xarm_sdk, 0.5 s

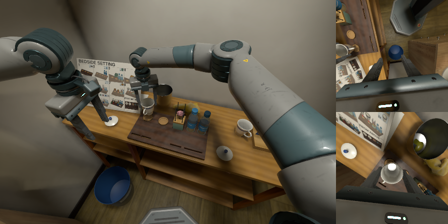R 671 71 136, -1 -1 -100, 16 -99 1, 75. L 420 219 277, 0 0 -100, -93 36 0, 68. Base. Camera 135 -3 654, 67 -5 -74, -7 -100 0
right.set_servo_cartesian([670.8, 71.5, 135.9, 179.7, 0.4, 9.1])
right.set_gripper_position(495)
left.set_servo_cartesian([420.4, 219.0, 277.0, 179.9, -0.2, -111.1])
left.set_gripper_position(450)
base.move(0.0, 0.0, 0.0)

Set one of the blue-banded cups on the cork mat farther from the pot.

right.set_servo_cartesian([667.1, 83.7, 117.1, 179.8, 0.3, 8.2])
right.set_gripper_position(478)
left.set_servo_cartesian([420.6, 218.0, 277.2, 179.9, -0.2, -111.1])
base.move(-0.1, 0.1, 0.0)
